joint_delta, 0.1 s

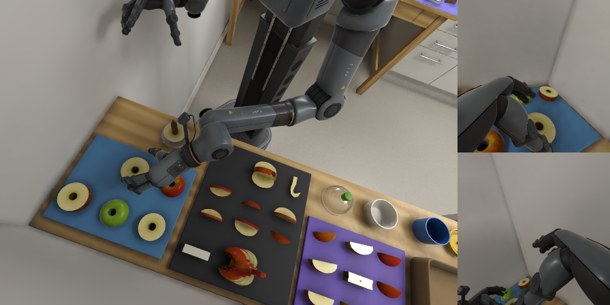R joints -35 32 -30 136 -77 -12 141, 399 -64 250, 56 74 -37, 81 -40 44, 96, tips 17 -13 122, 29 106 123, 6 107 125, -18 107 121. L joints -1 20 -22 102 7 -31 71, 604 146 77, 39 -66 -64, -90 -43 -10, 88, tips 17 6 124, 28 -99 125, 6 -99 125, -13 -40 66. Torso joints 757. Base. Camera 606 386 660, -34 -21 -92, -77 63 15

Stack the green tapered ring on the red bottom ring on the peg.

R499499501500498502502500 L504497502484500511497499t500500500i500500500m500500500r500499499 B500500500
